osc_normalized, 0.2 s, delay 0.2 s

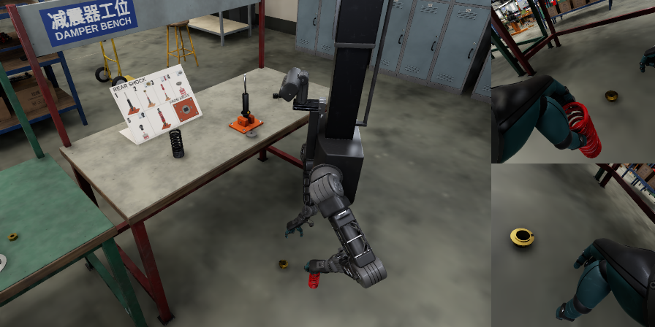R 140 -214 103, -10 -1 -99, 98 16 -10, 52, tips 15 1 125, 15 92 125, 6 44 74, -10 41 66. L 21 122 238, 3 -28 -96, -100 3 -4, 46, tips 15 -13 125, 23 -74 126, 6 -74 126, -10 -43 55. Base. Camera 158 1241 1748, 15 -79 -60, -99 -17 -3

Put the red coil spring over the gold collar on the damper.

[0.000, 0.000, 0.000, 0.000, 0.000, 0.000, -0.08, 0.000, 0.000, 0.000, 0.000, 0.000, 0.000, 0.000, 0.000, 0.000, 0.000, 0.000, 0.000, 0.000, 0.000, 0.000, 0.000, 0.000, 0.000, 0.35, 0.000, 0.000, 0.000, 0.000, 0.000, 0.000, 0.000, 0.000, 0.000, 0.000, 0.000, 0.000, -0.097, 0.096, 0.191]
